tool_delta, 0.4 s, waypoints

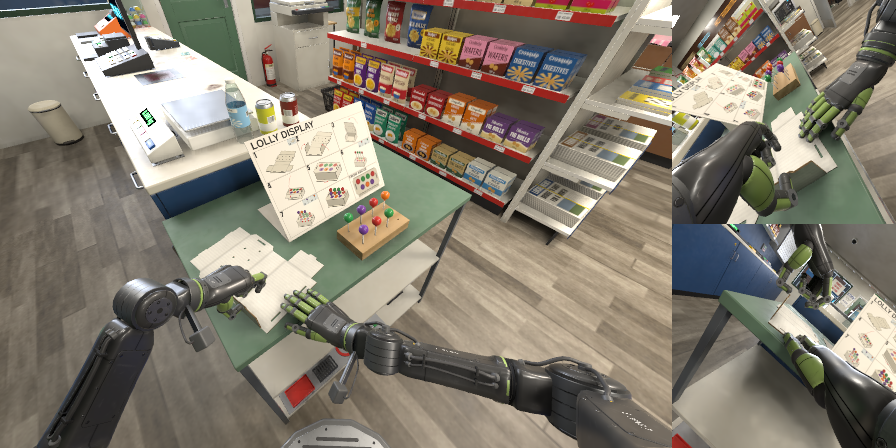R -56 652 266, -28 93 23, -74 -37 57, 30, tips 55 104 75, 27 143 96, 5 154 101, -17 145 97, -40 123 85. L -195 549 292, 9 99 13, -62 16 -77, 20, tips 16 -25 103, 16 -77 108, 6 -43 75, -10 -40 66, -22 -39 60. Base. Camera 1383, 0 71 70, 100 0 0

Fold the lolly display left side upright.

R501483521514501501485t501500500i500491509m503474521r502489510l499500500 L499463536499501500510t500511504i500500500m500500500r500500499l500500500 B500500500
